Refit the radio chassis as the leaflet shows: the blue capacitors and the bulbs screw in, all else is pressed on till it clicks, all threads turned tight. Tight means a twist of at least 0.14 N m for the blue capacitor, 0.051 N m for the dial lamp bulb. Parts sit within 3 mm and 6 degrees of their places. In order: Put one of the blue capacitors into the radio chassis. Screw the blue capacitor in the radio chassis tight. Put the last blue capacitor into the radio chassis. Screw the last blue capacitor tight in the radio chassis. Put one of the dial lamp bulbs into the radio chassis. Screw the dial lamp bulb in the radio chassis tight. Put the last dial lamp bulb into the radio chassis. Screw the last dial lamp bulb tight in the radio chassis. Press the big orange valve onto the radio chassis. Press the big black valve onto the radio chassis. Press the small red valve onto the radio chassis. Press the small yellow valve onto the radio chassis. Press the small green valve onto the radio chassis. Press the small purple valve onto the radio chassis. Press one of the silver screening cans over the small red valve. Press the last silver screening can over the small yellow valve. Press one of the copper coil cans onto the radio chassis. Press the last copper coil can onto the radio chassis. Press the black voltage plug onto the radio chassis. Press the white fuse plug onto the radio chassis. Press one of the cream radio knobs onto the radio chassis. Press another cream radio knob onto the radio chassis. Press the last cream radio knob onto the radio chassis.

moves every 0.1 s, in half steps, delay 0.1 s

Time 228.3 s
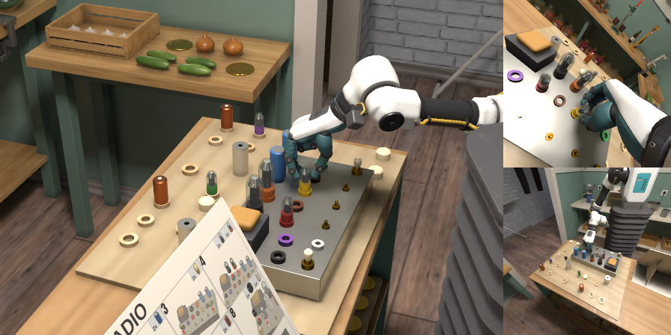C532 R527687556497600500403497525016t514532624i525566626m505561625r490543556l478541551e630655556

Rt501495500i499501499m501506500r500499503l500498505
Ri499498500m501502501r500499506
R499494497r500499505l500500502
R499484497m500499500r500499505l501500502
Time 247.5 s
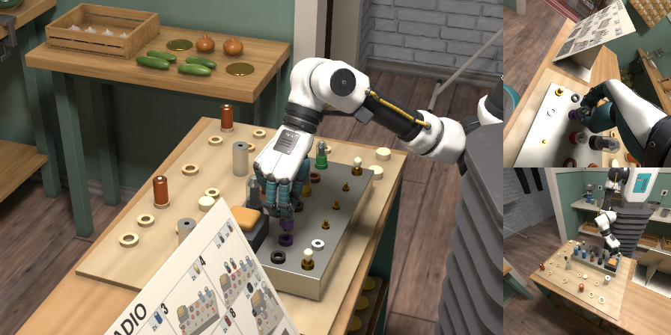C532 R516682518500600500444500417012t515532624i524560625m506558625r490542556l478542551e601663535

hold
hold
R500504500497500501500t501519494i498489496m500493497r500501500
R497510501495500502500t502525490i497485494m500490495
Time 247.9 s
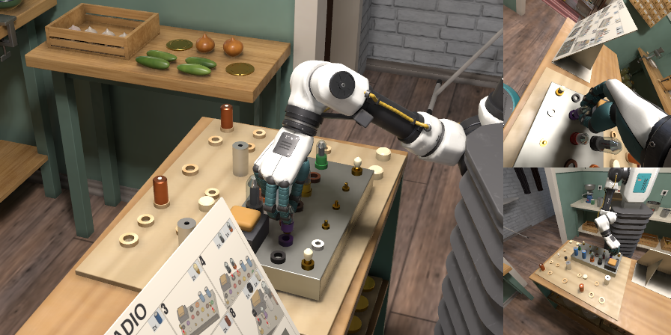C532 R516683518500600499443499418012t515532624i524560625m506558625r490543556l478542551e601663535

R497516501t502526489m500489495
R498514499t502519493i497488496m499492496
R499512497t502518494m499492497
R499512497
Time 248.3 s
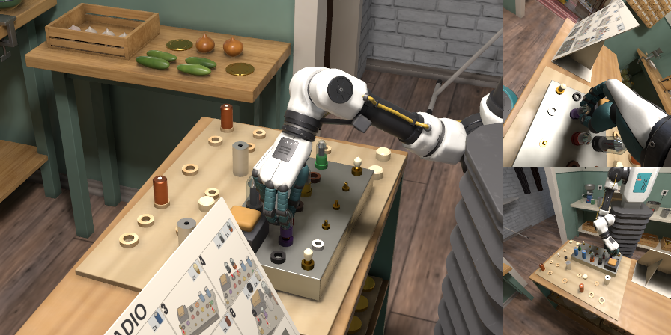C532 R516686518499600497444497417012t514533624i524561625m506558625r490543556l478542551e602663537

R501514498t502520493m500491496
R503516499t503522492i498486495m500490495
R503520499t503525490i498484494m500489494
R502524501t503526490i497484494m499488495
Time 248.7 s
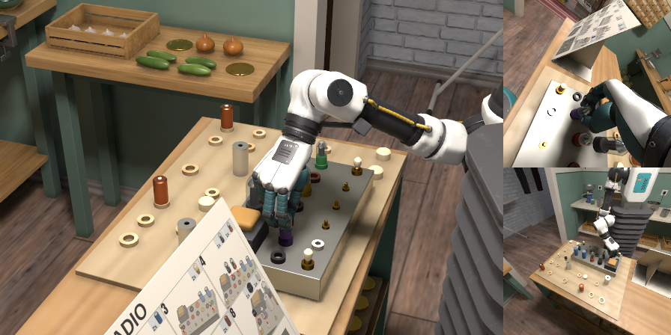C532 R516687518498600497443497418011t515533624i524560625m506558625r490543556l478542551e602663536

R502528501
R503530499i496486495m499487494
R503524499
hold
